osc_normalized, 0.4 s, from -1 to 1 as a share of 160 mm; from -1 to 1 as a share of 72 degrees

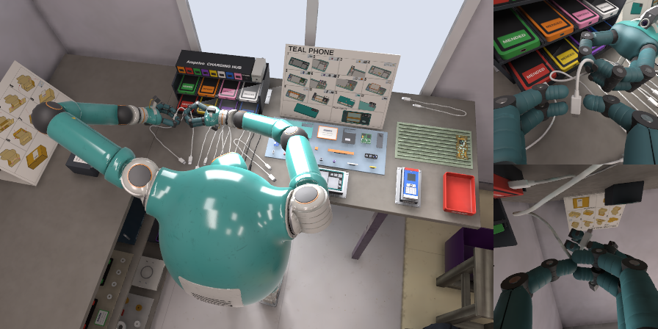R 443 305 126, -2 100 2, -100 -2 6, 0, tips 0 -7 130, 12 4 131, -12 4 131. L 432 337 112, 53 -55 -65, -67 -74 8, 17, tips 0 17 130, 12 -16 130, -12 -17 131. Base. Camera -354 -241 1348, 44 18 -88, 21 -97 -9

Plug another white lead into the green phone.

[0.000, 0.000, 0.000, 0.000, 0.000, 0.000, 1.00, 0.000, 0.000, 0.000, 0.000, 0.000, 0.000, 0.000, 0.000, 0.000, 0.000, 0.000, 0.000, 0.000, 0.000, 0.000, 0.91, 0.000, 0.018, 0.001, 0.000, 0.032, -0.001, 0.000, -0.002, 0.001, 0.000, 0.000, 0.000]
